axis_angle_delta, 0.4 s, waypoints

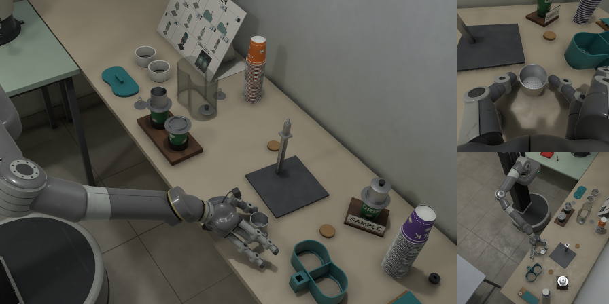R 614 -560 41, 80 -30 -53, -34 -94 1, 64, tips 0 -45 176, 30 121 160, 0 42 178, -30 123 158. Base. Camera 2 -1152 1217, 44 53 -73, 81 -58 6

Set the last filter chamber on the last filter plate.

position: 0.0 -0.1 0.0; rotation: 0.29 0.96 -0.06 0.7; gripper: 5.0; thumb: 0.0 0.7 0.0; index: 0.0 0.4 -0.4; middle: 0.0 -0.7 0.0; ring: 0.0 0.2 -0.1
